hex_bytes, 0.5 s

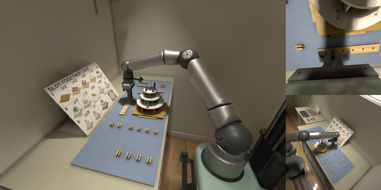R -104 475 793, 0 100 0, -26 0 -97, 11. Base. Camera 518, -2 50 86, 100 3 0

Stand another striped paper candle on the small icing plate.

B438CC3657F780C7E8FD9800800800
